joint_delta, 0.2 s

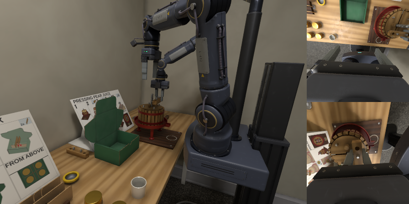R joints -40 21 -32 109 -11 57 104, 404 -169 250, 0 -1 -100, -100 -2 0, 25. L joints -23 11 14 92 -19 89 39, 365 95 417, 0 0 -100, 0 -100 0, 110. Torso joints 533. Base. Camera 70 792 482, 35 -90 -24, -93 -38 6

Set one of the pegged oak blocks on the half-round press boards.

R503518501505508479512475 L500500500500500500500500 B500500500
